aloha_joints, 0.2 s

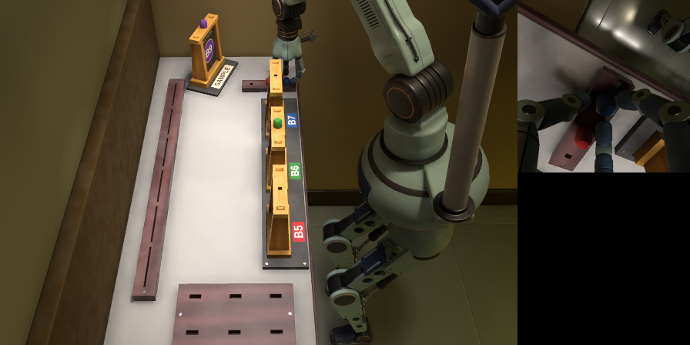R joints 53 32 113 13 32 -153, 255 -366 43, 0 1 -100, 1 100 1, 30, tips 0 -23 146, 20 11 147, -20 12 147. Torso joints 269. Base. Camera 336 952 1095, 0 -66 -75, -100 0 -1
[0.921, 0.550, 1.965, 0.221, 0.557, -2.670, 0.21, 0.000, -0.023, 0.146, 0.020, 0.011, 0.147, -0.020, 0.012, 0.147, 0.269, 0.000, 0.000, 0.000]

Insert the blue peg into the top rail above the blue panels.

[0.919, 0.569, 1.967, 0.230, 0.533, -2.676, 0.21, 0.000, -0.023, 0.146, 0.019, 0.011, 0.146, -0.020, 0.012, 0.147, 0.269, 0.000, 0.000, 0.000]
